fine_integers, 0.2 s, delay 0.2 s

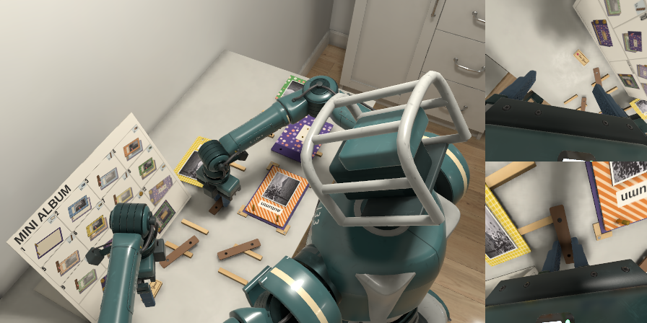R 458 13 16, 2 -10 -99, -99 -16 -1, 22. L 331 330 185, -1 0 -100, 80 -60 -1, 110. Base. Camera -154 524 1149, 46 -44 -77, -70 -71 0
45846,1283,1577,23436,-19960,1245,2186,33140,33013,18508,-28014,-14010,124,11000,0,0,0

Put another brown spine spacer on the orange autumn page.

45849,1280,1893,23441,-19955,1243,23,33146,33006,18511,-28014,-14011,120,11000,5,-15,1
